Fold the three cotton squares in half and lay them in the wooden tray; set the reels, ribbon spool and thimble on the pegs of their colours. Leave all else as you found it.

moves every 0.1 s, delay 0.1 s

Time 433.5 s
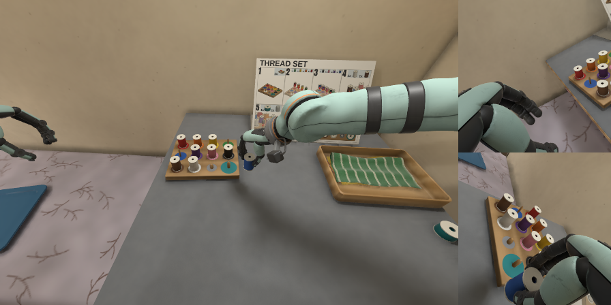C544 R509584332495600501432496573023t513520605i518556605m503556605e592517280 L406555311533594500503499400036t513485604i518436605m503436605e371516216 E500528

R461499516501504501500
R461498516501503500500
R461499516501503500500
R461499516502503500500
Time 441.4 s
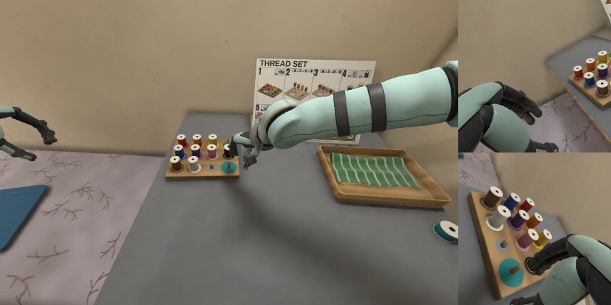C544 R510588333495600502444495583042t512512605i518566606m504567605e586514281 L407555311533594500503499400036t513485604i518436605m503436605e372516216 E500528

R544499479498500499500
R545499479
R545499479
R544500479
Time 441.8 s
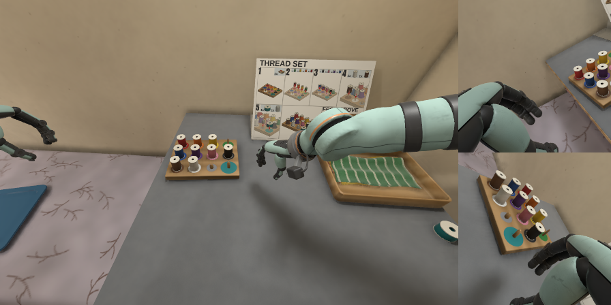C544 R529588324495600501444496583042t512512605i518566606m504567605e604515269 L406555311533594500503499400036t513485604i518436605m503436605e371516216 E500528

R544500479
R545499479e530504463
R545499479499500499500
R544499478
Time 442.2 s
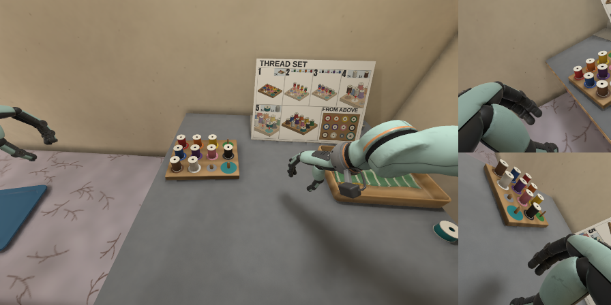C544 R549588315495600501444497583042t512512605i518566606m504567605e618518252 L406555311533594500503499400036t513485604i518436605m503436605e371516216 E500528

R544500478
R544500479
R544500480
R544500480
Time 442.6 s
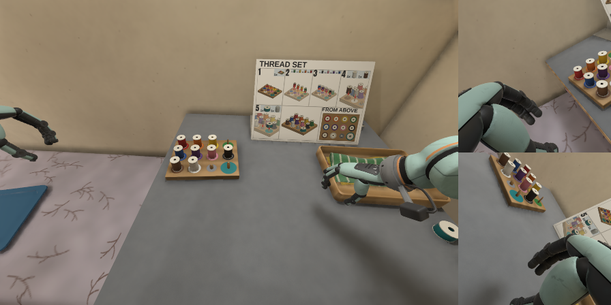C544 R565589307495600501444497583042t512512605i518566606m504567605e626523237 L406555311533594500503499400036t513485604i518436605m503436605e371517217 E500528

R543499479499500499500
R543499479e505521458
R543500480e502522461
R542500481e499518467
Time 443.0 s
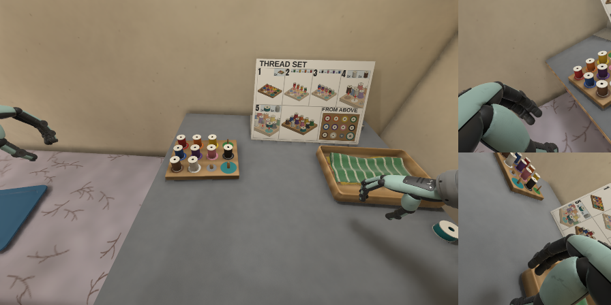C544 R586589297496600500445497583042t512512605i518566606m504567605e630534212 L406555311533594500503499400036t513485604i518436605m503436605e371516217 E500528

R542500480498499499500e497514472
R542500480e496513474
R541499481e495513477
R541499481e495506480
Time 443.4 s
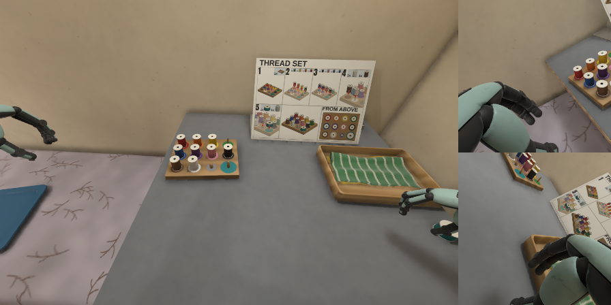C544 R604589289496600499444499583042t512512605i518566606m504567605e628541199 L406554311533594500503499400036t513485604i518436605m503436605e371516217 E500528

R540500481e495500484
R539500481
R538501482
R536501483
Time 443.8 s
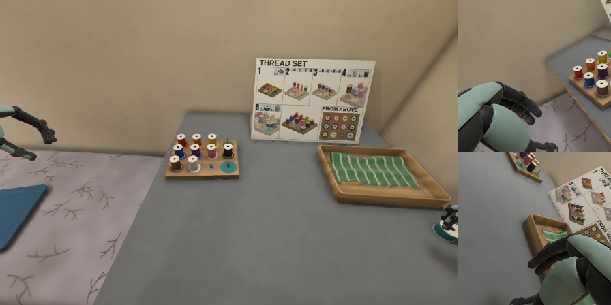C544 R621589281496600499444499583042t512512605i518566606m504567605e626542192 L406555311533594500503499400036t513485604i518436605m503436605e371516217 E500528

R532507485
R525513488
R518514491
R513512494e501497502
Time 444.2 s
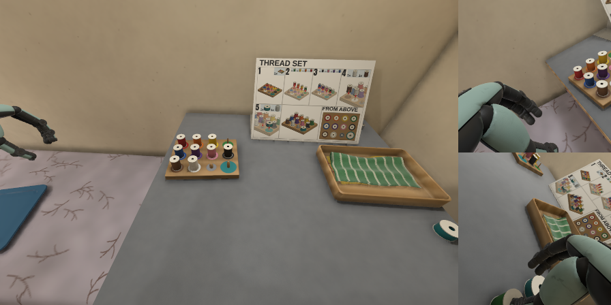C544 R632594276496600499444499583042t512512605i518566606m504567605e625543190 L406555311533594500503499400036t513485604i518436605m503436605e371516217 E500528

R507511496
R501511498
R499511499
R500511499e501497503
